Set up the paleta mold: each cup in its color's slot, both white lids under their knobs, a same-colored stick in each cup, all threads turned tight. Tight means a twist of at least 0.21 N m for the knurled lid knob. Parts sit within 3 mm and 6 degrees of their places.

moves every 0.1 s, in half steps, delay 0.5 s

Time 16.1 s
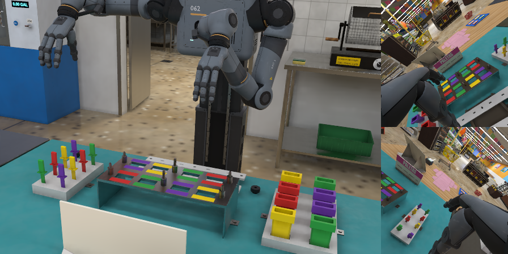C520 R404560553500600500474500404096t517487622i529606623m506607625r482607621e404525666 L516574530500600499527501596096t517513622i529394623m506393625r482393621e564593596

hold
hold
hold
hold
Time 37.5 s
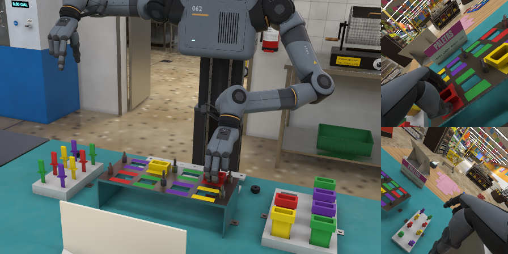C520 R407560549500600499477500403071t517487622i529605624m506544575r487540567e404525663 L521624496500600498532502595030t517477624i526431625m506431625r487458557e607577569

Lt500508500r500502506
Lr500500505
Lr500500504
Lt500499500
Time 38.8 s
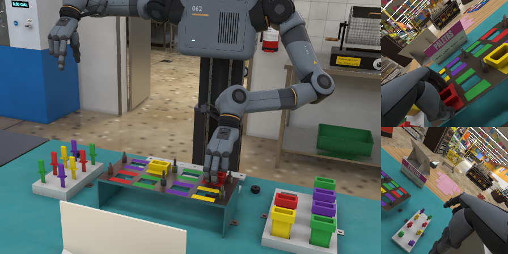C520 R407560549500600500477500403071t517487622i529605624m506544575r487540567e404525663 L521623496500600498532502595045t517485624i526423625m506423625r487460566e607577568

L595492461503498500500
L599514460
L599524460
L595530461
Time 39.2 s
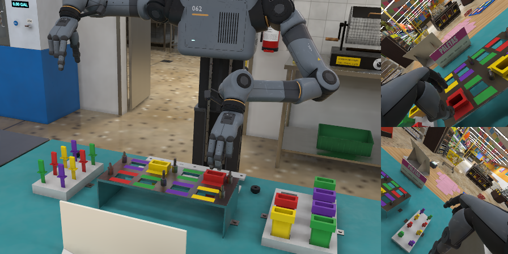C520 R407560549500600499477500403071t517487622i529605624m506544575r487540567e404525663 L528608493500600498532502595045t517484624i526423625m506423625r487460566e614571566

L589536463
L577540468
L562540475
L543538483
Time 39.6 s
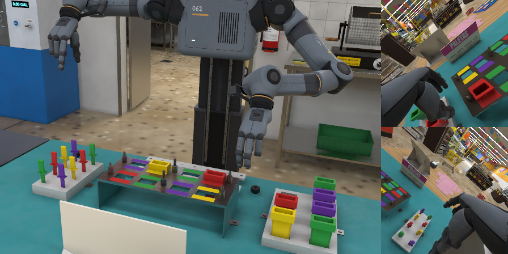C520 R407560549500600499477500403071t517487622i529605624m506544575r487540567e404525663 L549609485500600499531501595045t517484624i526423625m506423625r487460566e624565570

L521532491
L504522499
L501510502502498499500
hold
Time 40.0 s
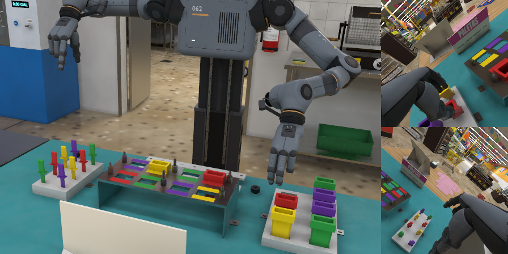C520 R407560549500600499477499403071t517487622i529605624m506544575r487540567e404525663 L564616478500600499531501595045t517484624i526423625m506423625r487460566e629563573

hold
hold
hold
L500508500
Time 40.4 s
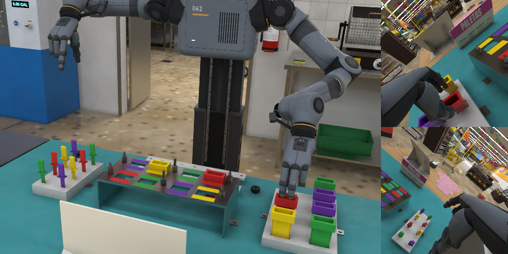C520 R407560549500600500477500403071t517487622i529605624m506544575r487540567e404525663 L569622477500600499531501595045t517484624i526423625m506423625r487460566e628564574

L498518501497502500500
L500528500e497504503
L500532500t500497500i500504500m500503500
L500526500t500495500i499506500m500505500
L501520502t500495500i499506500m500505500
Lt500496500i499506500m500505500
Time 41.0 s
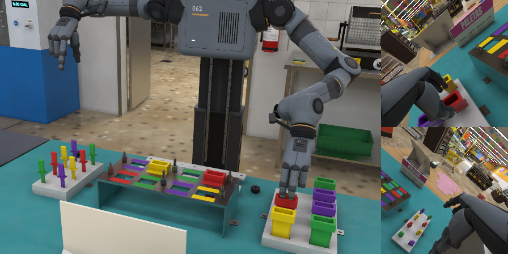C520 R407560549500600500477500403071t517487622i529605624m506544575r487540567e404525663 L569623477500600499530500595045t517484624i526423625m506423625r487460566e628565574

L500502500t500496500i499506500m500505500
Lt500496500i499506500m500505500
L500500500t500500499i500502500m500505500
Lt500499500i500503499m500501500
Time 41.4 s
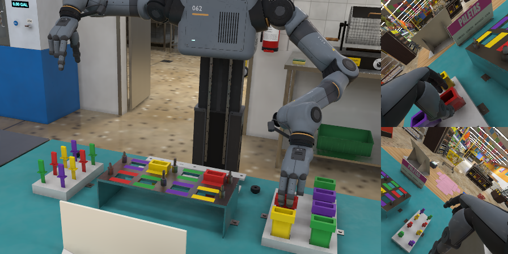C520 R407560549500600500477500403071t517487622i529605624m506544575r487540567e404525663 L569629477500600499531501595036t517480624i526428625m506427625r487460566e627566574

Lt501492499i500505499m500502499
Lt501485497i499507498m500504498r500500497
Lt502481496i499509498m500506498
L500498500m500506498r500500497
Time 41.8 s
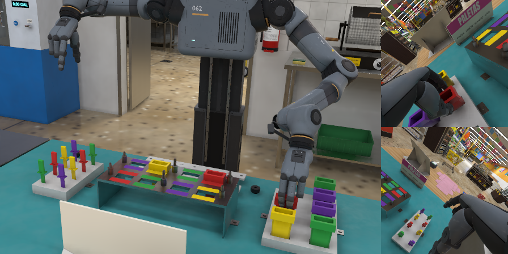C520 R407560549500600500477500403071t517487622i529605624m506544575r487540567e404525663 L569629477500600498531501595030t517478624i525433625m506432625r487460566e626566574

L500484500i499510497m500507497r500500497
L500466500i499511497r500500497
L498446501r500500497
L493428501
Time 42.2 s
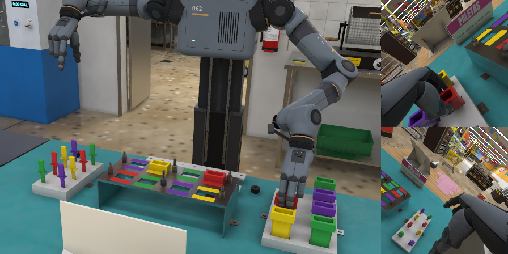C520 R407560549500600500477500403071t517487622i529605624m506544575r487540567e404525663 L569630477500600498531501595027t516477624i525433625m506433624r487460564e626566574

L474414503m500507498r500499497
L454410507
L429420511
L412434513r500499499
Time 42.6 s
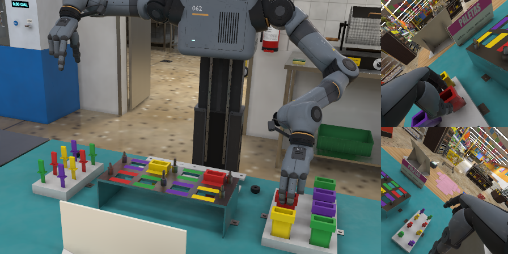C520 R407560549500600500477500403071t517487622i529605624m506544575r487540567e404525663 L569623477500600498531502595027t517477624i525434625m506433624r487460560e628564574

L402450516
L396462515e449510454
L393470518
L393474518
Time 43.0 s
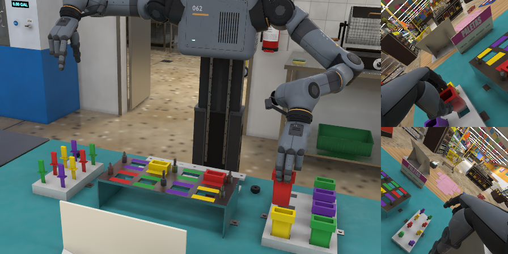C520 R407560549500600500477500403071t517487622i529605624m506544575r487540567e404525663 L562607478500600498531502595027t517477624i525434625m506433624r487459558e628560570

L390480518
L390482518
L390482518498502501500
L390482518
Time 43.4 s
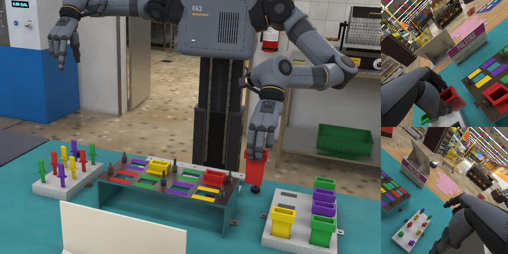C520 R407560549500600500477500403071t517487622i529605624m506544575r487540567e404525663 L540597481500600498531501595027t517477624i525434625m506433624r487458557e617563560

L392482519
L392482519e413488473
L393484518e411482477
L392484516e408480482
